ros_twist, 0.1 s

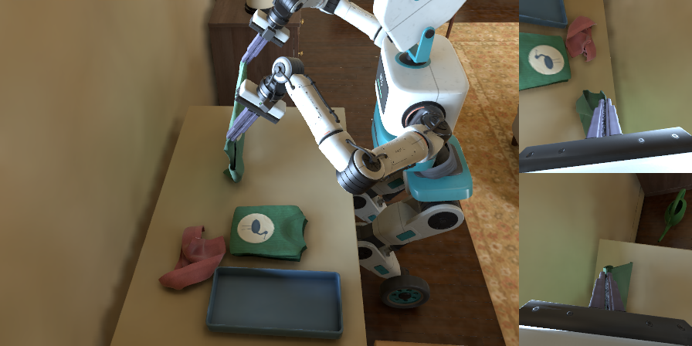R 586 -153 1023, 60 1 -80, -80 0 -60, 4. L 582 247 1025, 60 1 -80, 80 1 60, 3. Base. Camera 394 1130 1790, 9 -69 -72, -100 -9 -5

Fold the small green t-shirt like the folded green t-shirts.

right_twist: {linear: {x: -0.103, y: 0.001, z: -0.072}, angular: {x: 0.05, y: 0.25, z: 0.00}}
right_gripper: {position: 0.001}
left_twist: {linear: {x: -0.105, y: -0.001, z: -0.065}, angular: {x: 0.04, y: 0.21, z: -0.01}}
left_gripper: {position: 0.000}
cmd_vel: {linear: {x: 0.000, y: 0.000}, angular: {z: 0.00}}
